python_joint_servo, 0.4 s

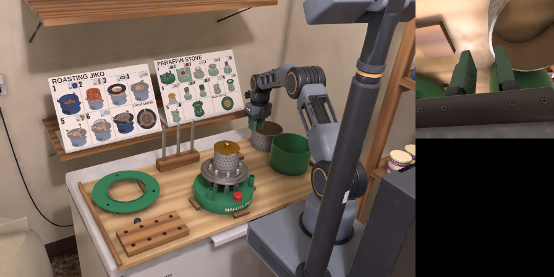R joints 16 50 69 0 60 -16, 612 -158 129, 0 1 -100, 0 -100 -1, 28. Torso joints 566. Base. Camera -493 788 925, 72 -47 -52, -52 -85 5
arm.servo_j([0.281, 0.877, 1.212, 0.006, 1.055, -0.283])
arm.gripper.move(0.028)
torso.move(0.566)
base.move(0.000, 0.000, 0.000)

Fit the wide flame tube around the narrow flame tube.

arm.servo_j([0.292, 0.913, 1.160, 0.004, 1.066, -0.292])
